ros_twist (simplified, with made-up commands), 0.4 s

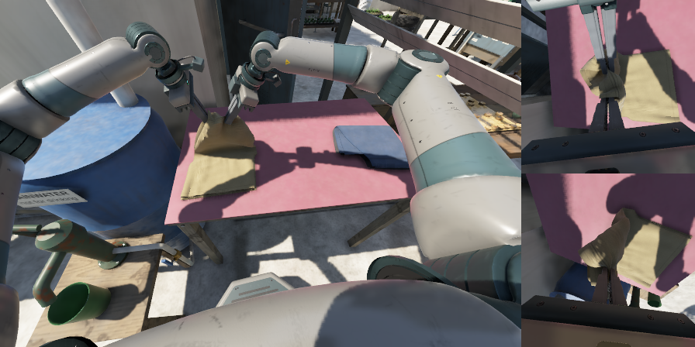R 683 -16 195, 24 46 -85, -97 3 -26, 5. L 694 61 199, 24 -27 -93, -97 3 -26, 5. Base. Head -12 52. Camera 130 -16 573, 60 -13 -79, -21 -98 0

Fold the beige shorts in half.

right_twist: {linear: {x: 0.058, y: -0.011, z: -0.002}, angular: {x: -0.01, y: -0.01, z: 0.02}}
right_gripper: {position: 0.000}
left_twist: {linear: {x: 0.054, y: -0.012, z: 0.000}, angular: {x: 0.00, y: -0.01, z: 0.03}}
left_gripper: {position: 0.000}
cmd_vel: {linear: {x: -0.059, y: 0.028}, angular: {z: -0.027}}
head: {pan: 0.00, tilt: 0.00}
